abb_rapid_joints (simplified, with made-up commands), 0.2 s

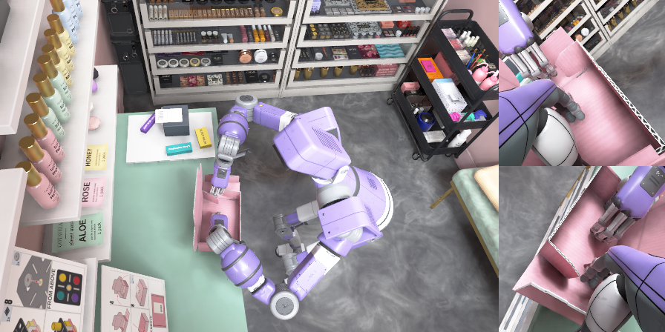R joints 101 48 -59 124 77 -95 -8, 440 -148 889, 6 -42 -90, 29 87 -39, 80, tips 15 -1 124, 21 95 126, 4 95 125, -13 95 122. L joints 85 36 -49 105 88 -82 -45, 469 50 837, 7 -3 -100, 17 99 -1, 73, tips 15 -2 124, 21 -87 126, 4 -94 125, -12 -95 122. Torso joints 320. Base. Camera 566 588 2180, -17 -51 -84, -98 18 8
T_ROB_R: MoveAbsJ [101.4,48.5,-59.2,124.5,77.0,-94.9,-7.6], v10, fine, tool0;
T_ROB_R: g_MoveTo 80.5;
T_ROB_R: Set_thumb [15.1,-0.9,124.2];
T_ROB_R: Set_index [20.7,94.6,125.7];
T_ROB_R: Set_middle [3.9,94.5,125.4];
T_ROB_R: Set_ring [-12.7,94.7,121.7];
T_ROB_L: MoveAbsJ [85.4,35.8,-48.8,105.5,87.6,-82.3,-44.8], v10, fine, tool0;
T_ROB_L: g_MoveTo 73.1;
T_ROB_L: Set_thumb [14.8,-2.2,124.5];
T_ROB_L: Set_index [20.5,-87.1,125.9];
T_ROB_L: Set_middle [3.8,-93.6,125.4];
T_ROB_L: Set_ring [-12.1,-94.9,121.6];
Set_torso [320.0];
Set_base [0.0,0.0,0.0];

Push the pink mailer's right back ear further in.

T_ROB_R: MoveAbsJ [102.3,44.2,-60.3,122.3,75.5,-95.7,-6.0], v150, fine, tool0;
T_ROB_R: g_MoveTo 80.2;
T_ROB_R: Set_thumb [15.2,-0.7,124.3];
T_ROB_R: Set_index [21.0,94.5,125.5];
T_ROB_R: Set_middle [3.9,94.8,125.3];
T_ROB_R: Set_ring [-12.6,94.4,121.6];
T_ROB_L: MoveAbsJ [84.9,35.6,-49.7,105.1,86.5,-82.2,-45.0], v30, fine, tool0;
T_ROB_L: g_MoveTo 77.5;
T_ROB_L: Set_thumb [15.2,-0.5,124.4];
T_ROB_L: Set_index [20.6,-92.4,125.4];
T_ROB_L: Set_middle [3.8,-93.1,124.7];
T_ROB_L: Set_ring [-12.2,-94.8,121.6];
